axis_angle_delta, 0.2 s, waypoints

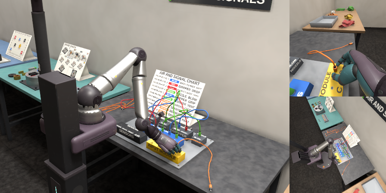R 398 -267 877, 61 -6 -79, -10 -99 0, 13, tips 17 28 124, 15 68 125, 7 44 67, -10 41 59, -22 40 54. Base. Camera -652 -983 1726, 68 61 -40, 68 -74 2

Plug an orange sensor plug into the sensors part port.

position: -0.3 0.0 0.5; gripper: 1.3; thumb: -0.1 0.0 0.1; index: -0.1 -0.1 0.1; middle: -0.1 -0.1 0.7; ring: 0.0 0.1 0.4; little: 0.1 0.0 0.2
base: 0.0 0.0 0.0
